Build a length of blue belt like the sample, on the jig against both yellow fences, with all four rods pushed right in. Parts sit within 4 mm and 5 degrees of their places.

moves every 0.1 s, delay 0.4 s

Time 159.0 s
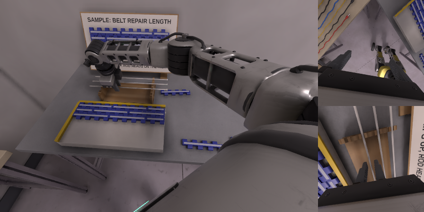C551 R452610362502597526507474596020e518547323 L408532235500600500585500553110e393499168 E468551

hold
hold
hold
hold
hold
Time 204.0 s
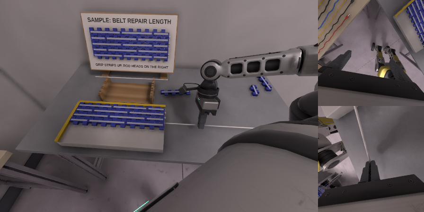C551 R541613309497591458506542590003e604536306 L408532235500600500585500553110e393499168 E468551

hold
R489500501
R477500502e486507514
R469500502
R464500503
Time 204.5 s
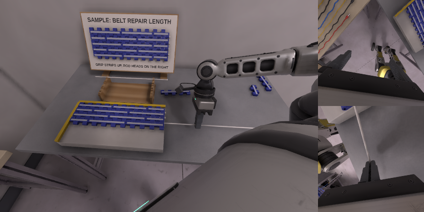C551 R539613310497591458506542590003e603537307 L408532235500600500585500553110e393499168 E468551

R462500503
R464500503
R470500502
R477500501
R486500501
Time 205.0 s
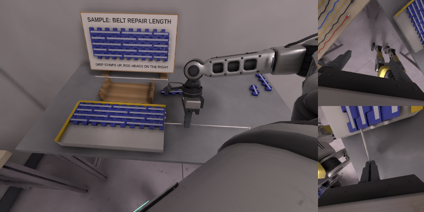C551 R525613311498591458506542590003e591544316 L408532235500600500585500553110e393499168 E468551

R494500501500500501519
hold
hold
hold
R502500499
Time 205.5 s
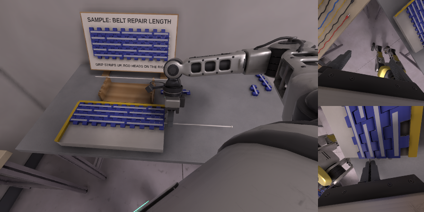C551 R512613312498591458506542590003e583547321 L408532235500600500585500553110e393499168 E468551

R515500499
R530500498
R543500497
R552501496
R555501496
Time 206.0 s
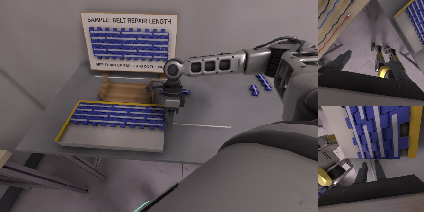C551 R515613311497591458506543590022e585546320 L408532235500600500585500553110e393499168 E468551

R556501495
R556501496
R555501496
R554501496
R551501496
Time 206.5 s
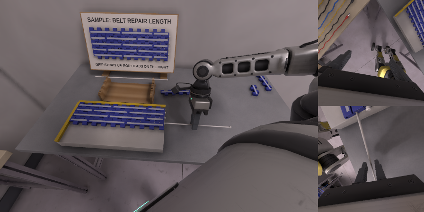C551 R542613309497591458506542590022e605536305 L408532235500600500585500553110e393499168 E468551

R540500498
R527500499
R514500499
hold
hold
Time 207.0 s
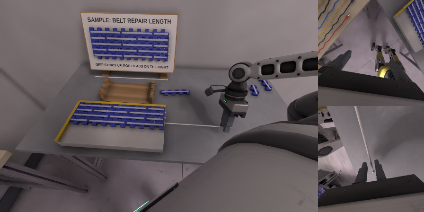C551 R570614308497591458506542590022e615523290 L408532235500600500585500553110e393499168 E468551

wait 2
R500500501500500499485
R498500502
R489499502
R478498502
R468497502
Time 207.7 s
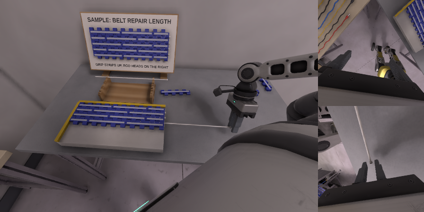C551 R573614308497591458506543590017e615522289 L408532235500600500585500553110e393499168 E468551

R462497502
R460498502
R459499503501500501500
R459500503505500501500
R460501503509500500500
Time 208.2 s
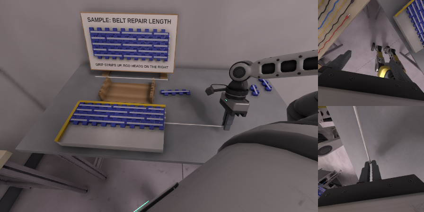C551 R560613309498591458506543590008e612527295 L408532235500600500585500553110e393499168 E468551

R461500504512500499500e483512520
R461500504514500499500
R461500504514500500500
R461501503514500500500
R462500504514500499500
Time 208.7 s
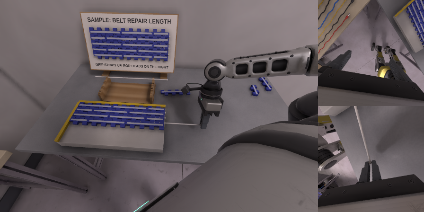C551 R540613310498594466506534594008e604536306 L408532235500600500585500553110e393499168 E468551

R463500504513501499500
R468500503510501500500
R475500502506500500500
R485500501
R492501501501500500506
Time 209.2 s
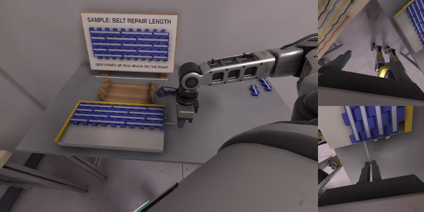C551 R519613312500600492507508599008e588545318 L408532235500600500585500553110e393499168 E468551

hold
hold
hold
R497500499
hold
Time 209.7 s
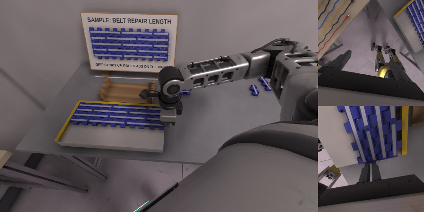C551 R510613313501600500507499600014e580548322 L408532235500600500585500553110e393499168 E468551

hold
R500496499
R502491499
R503484501499503501500
R503482504499507500500
R503485511500512500500
R504489518500516500503
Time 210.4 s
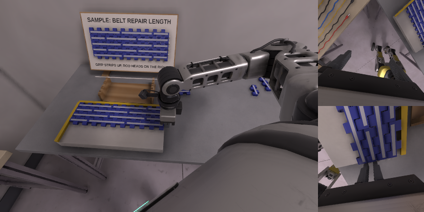C551 R510612313500600501507499600014e581547321 L408532235500600500585500553110e393499168 E468551

R505493522500517500500
R505495523500517500500
R505497523500518500500
R505498523500518500500
R505499523500518500500
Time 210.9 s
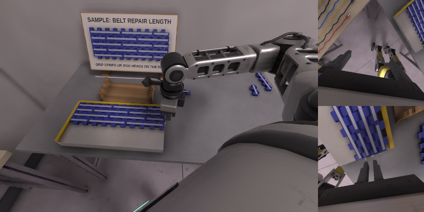C551 R512604320500600500530500595017e584544321 L408532235500600500585500553110e393499168 E468551

R505500523500518500504
R505500523500518500500
R505500523500517500506
R505500523501517500500
R505501523501518500500
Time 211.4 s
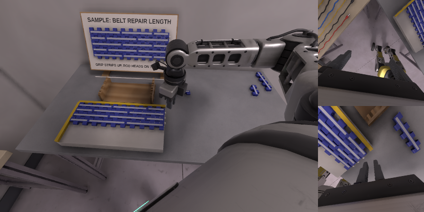C551 R515603333500600500560500580017e586543320 L408532235500600500585500553110e393499168 E468551

R505502523500518500500
R505503523500517500503e495498503
R505504523500517499500
R505506522500518500500
R504511520501518500500
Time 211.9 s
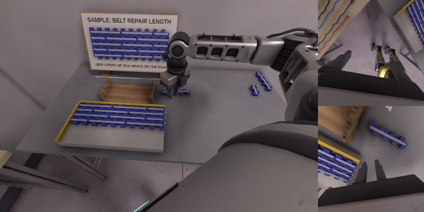C551 R517603344500600500582500558023e585543320 L408532235500600500585500553110e393499168 E468551

R504514518501517500500
R503516514500517500500
R502517510500516500500
R501516505501512500500
R501511502501508500500
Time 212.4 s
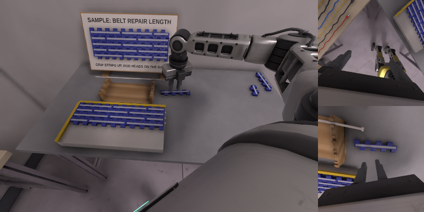C551 R520607356500600500596500527026e582544322 L408532235500600500585500553110e393499168 E468551

R500505501500504500500
hold
R500500500
hold
R500501500
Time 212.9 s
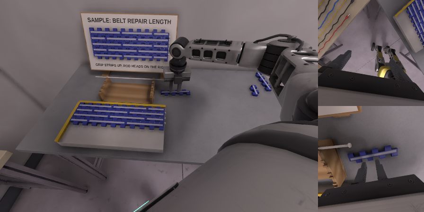C551 R521615360500600500600500504026e581547322 L408532235500600500585500553110e393499168 E468551

R500506499
R500512499500501500500
R500513499
R499511499
R500507500
R500504500
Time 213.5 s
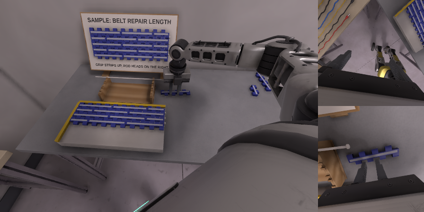C551 R521618360500600500600500504026e580548322 L408532235500600500585500553110e393499168 E468551

hold
hold
R500500500500500500474
hold
hold
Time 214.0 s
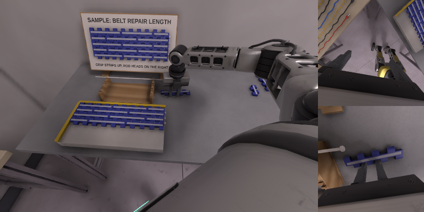C551 R521621359500600500600500503026e580550322 L408532235500600500585500553110e393499168 E468551

hold
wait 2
R500486501
R498471500
R491461494
R481461487500501500500e495487506
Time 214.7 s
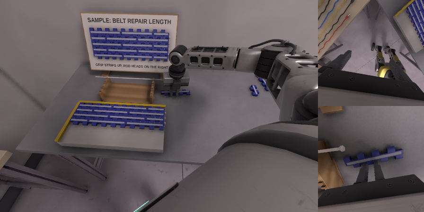C551 R521621359500600500600500504017e580550322 L408532235500600500585500553110e393499168 E468551

R469472480
R460486474500501500500
R456496471500502500500
R455499471
R455500471499501500500
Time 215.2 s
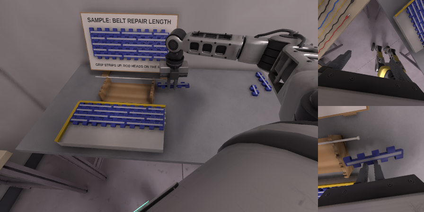C551 R512604354500600500600500502017e578544324 L408532235500600500585500553110e393499168 E468551

R455500471500501500500e462505507
R456500471500501500500
R455500471500501500500
R455500471500502500500
R456500471
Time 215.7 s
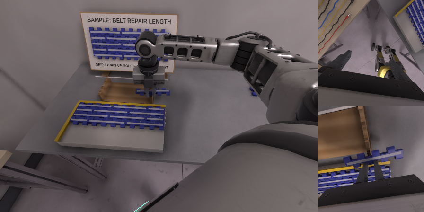C551 R486603337500600500600500500017e559548328 L408532235500600500585500553110e393499168 E468551

R456500471500501501500
R455500471500501501500e455501491
R455500471500501501500e453499488
R455500471500501501500e455499485
R456500471500502500500
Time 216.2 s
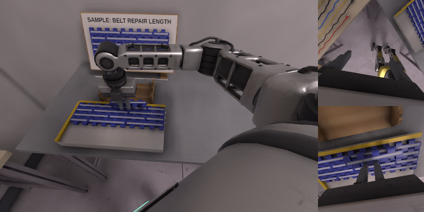C551 R464603322500600500600500497017e535552327 L408532235500600500585500553110e393499168 E468551

R456501471
R459507473500501501500
R465514477
R479519487
R493520496
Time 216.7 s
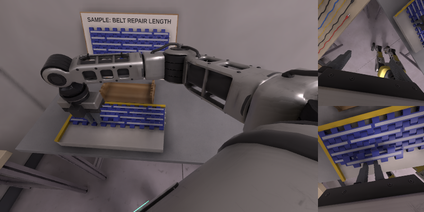C551 R439603306501600500600499494017e510551317 L408532235500600500585500553110e393499168 E468551

R500513500
hold
hold
R499501503500501500500
R498502505
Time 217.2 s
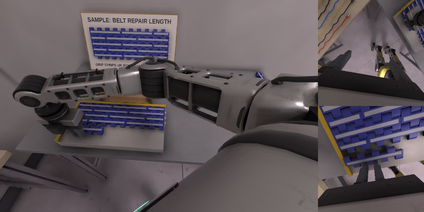C551 R429611299500600500600500494017e501554309 L408532235500600500585500553110e393499168 E468551

R498502505499501500500
R500501506
R500500508
R500500509
R500500506
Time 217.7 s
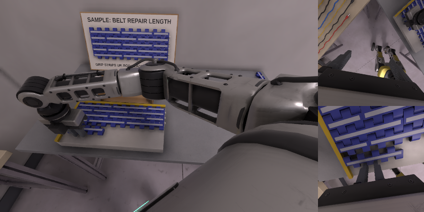C551 R429612301500600499600500493017e501554309 L408532235500600500585500553110e393499168 E468551

R500500504501500500510
R500500502501500500509
hold
hold
hold
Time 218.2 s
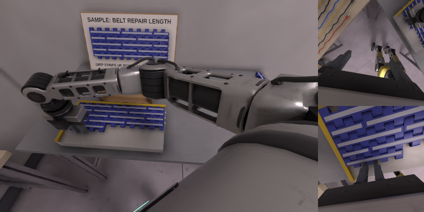C551 R429612304500600499600500493022e501554309 L408532235500600500585500553110e393499168 E468551

R500496499
R501491498
R507484500500503500500e507491509
R517479504501505500500
R533483510502507500500
R546490515502510499500
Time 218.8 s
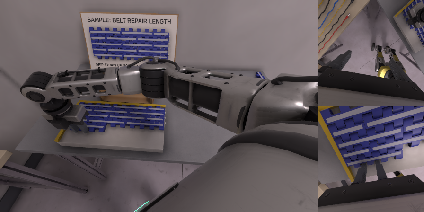C551 R430609304500600499600500492026e501553310 L408532235500600500585500553110e393499168 E468551

R553496517502511499500
R554499516502510499500
R554501516502510499500e549501517
R553501516502511498500
R554500517502511498500
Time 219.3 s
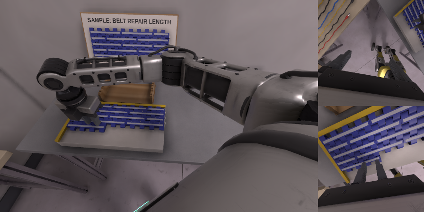C551 R448603310500600503597501478026e519553322 L408532235500600500585500553110e393499168 E468551

R554500517502511498500
R554501517501511498500
R553501516501510498500
R553500516502510498500e551490495
R553500516502511499500e551488491
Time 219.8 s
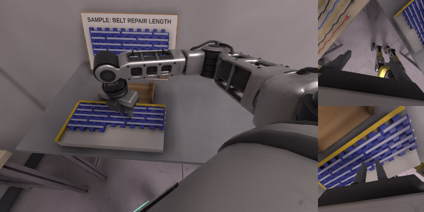C551 R477603319503600507591501459026e547553328 L408532235500600500585500553110e393499168 E468551

R554500517502511498500e550486488
R554500517502511498500
R553500516502510498500
R553500516502510498500
R553500517502511498500
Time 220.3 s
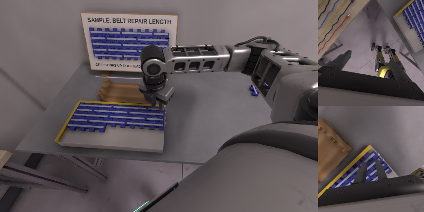C551 R507603328507599510581500441026e575548324 L408532235500600500585500553110e393499168 E468551

R553500517501511498500
R553500517501510498500
R553500516502510498500
R553500516502511497500
R554500516501511497500
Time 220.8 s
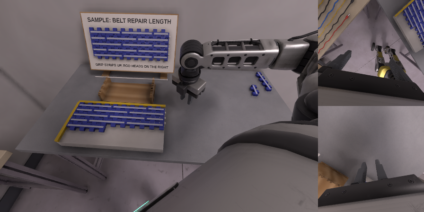C551 R536603337512599511567500426026e598539312 L408532235500600500585500553110e393499168 E468551

R554500517501510498500
R553500517502510498500
R553500516502511497500
R553500516501511497500
R553500516501511498500
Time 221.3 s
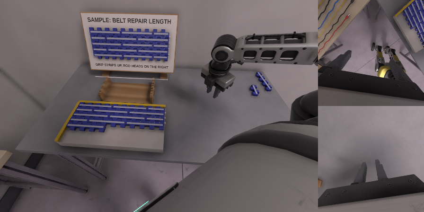C551 R566603347518598511551500414026e610529298 L408532235500600500585500553110e393499168 E468551

R553499517501510498500
R553499516501510497500
R553500516501511497500
R553500517501511497500
R553500517501510497500
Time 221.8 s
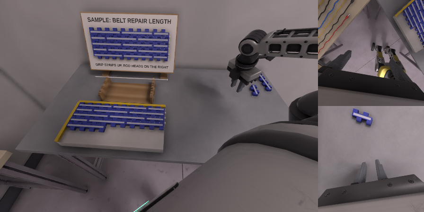C551 R595603356524597508533500406026e614524292 L408532235500600500585500553110e393499168 E468551

R552501517501510497500
R549502515500510497500
R530502509
hold
R499500501501500500500
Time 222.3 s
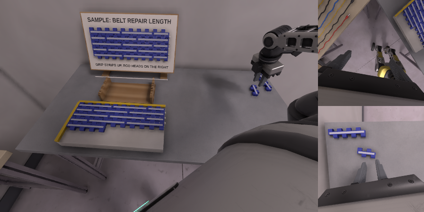C551 R624603365530595504513500401026e612526295 L408532235500600500585500553110e393499168 E468551

hold
R503502501500501499500
R518511506500504499500
R531520510500507498500
R525524508500507498500
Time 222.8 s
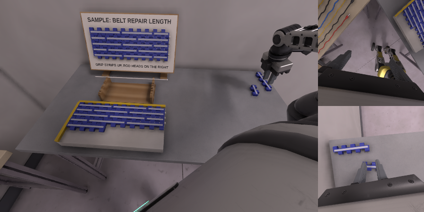C551 R632603367532595503508500400026e611528297 L408532235500600500585500553110e393499168 E468551

R512521504500505499500
R504512501
hold
hold
hold
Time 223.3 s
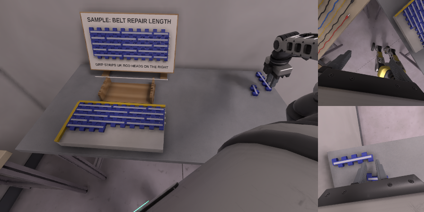C551 R642613370534594499498500400026e604537305 L408532235500600500585500553110e393499168 E468551

R499507500501500499500
R499513500
R499514500
R500511500
R500507500
R499504500
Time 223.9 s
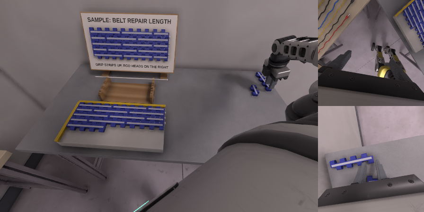C551 R642617370535594500498501400026e604539306 L408532235500600500585500553110e393499168 E468551

R500501500
hold
R500500500500500500474
hold
R500500500
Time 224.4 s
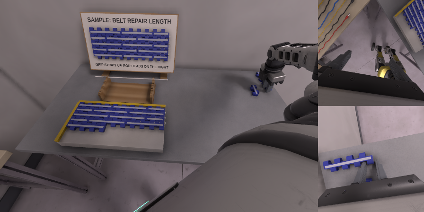C551 R642620370535594500498501400026e602541307 L408532235500600500585500553110e393499168 E468551

hold
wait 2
R499486500500499500500
R496472500500496500500
R484465500500493500500
R469467501500490500500
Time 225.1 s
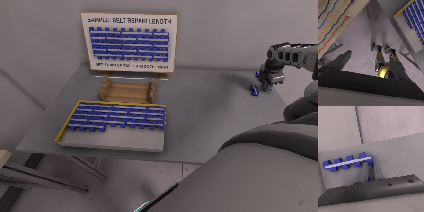C551 R642620370535594500498501400017e602541307 L408532235500600500585500553110e393499168 E468551

R457476501500488500500
R450486500500488501500
R447494500499489501500
R446498500499489500500
R446500499500488500500
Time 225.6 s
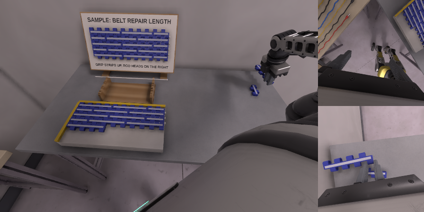C551 R630604371535594505513501401017e610530299 L408532235500600500585500553110e393499168 E468551

R447500497500488500500
R447500495500488500500
R447501495500488501500
R447501493500488501500
R447500490500487500500
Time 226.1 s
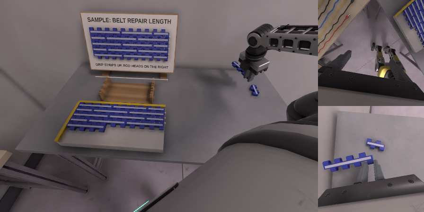C551 R604603370533594512532500405017e609530300 L408532235500600500585500553110e393499168 E468551

R448500488500487500500
R449500487499488500500
R450500484499487500500
R450500481500487500500e487509513
R451500478500487500500e485508514
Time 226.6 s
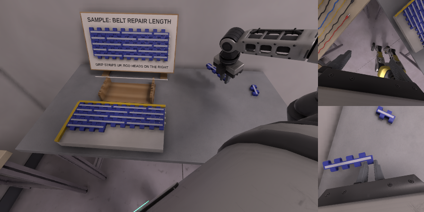C551 R574603366529594519554500416017e605534305 L408532235500600500585500553110e393499168 E468551

R453500476500487500500
R454501473500487501500
R455501471500488501500
R457500469500488500500
R459500467499487500500
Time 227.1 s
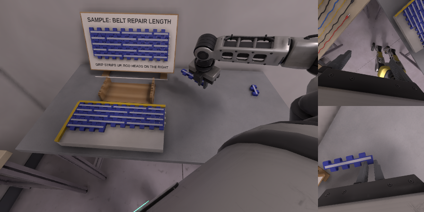C551 R547603355524594525573500431017e597541312 L408532235500600500585500553110e393499168 E468551

R460501465499487500500
R461501464500488500500e468514514
R462500462500488500500
R463499462500488500500
R464500461500488500500e457508512
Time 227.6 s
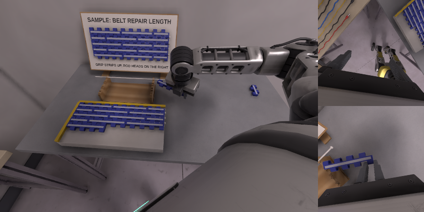C551 R521603336516594530588500453017e584549319 L408532235500600500585500553110e393499168 E468551

R464501459499488500500e454496515
R465500459499488500500e448489513
R466501459500488500500e444486510
R469505460500489501500e446487505
R473511465499490501500e453497497
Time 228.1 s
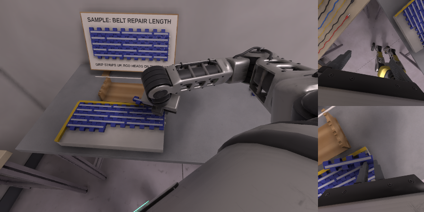C551 R503603317510594533596500472017e561554326 L408532235500600500585500553110e393499168 E468551

R483516479499494500500e473506495
R494518493
R500512499
hold
hold
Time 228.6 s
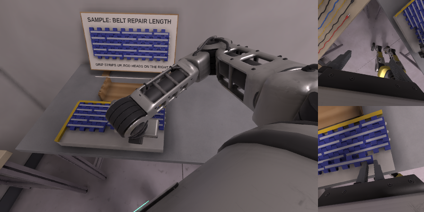C551 R486606297503594534600500492017e536551328 L408532235500600500585500553110e393499168 E468551

R500500500500499500500
hold
hold
R499500503500501501500
R498501505
